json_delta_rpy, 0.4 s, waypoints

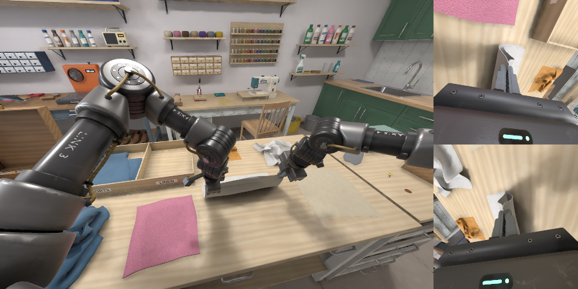R 638 -153 974, 34 16 -93, -85 -37 -38, 3. L 511 136 973, 34 16 -93, 85 37 37, 3. Base. Camera 136 21 1447, 80 19 -57, 23 -97 0

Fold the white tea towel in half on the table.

{"right": {"position": {"x": -0.1, "y": -0.5, "z": 0.1}, "rotation": {"roll": -0.2, "pitch": 0.0, "yaw": 0.1}, "grip": 0.00}, "left": {"position": {"x": 0.2, "y": -0.5, "z": 0.4}, "rotation": {"roll": 0.1, "pitch": -0.1, "yaw": 0.0}, "grip": 0.00}}
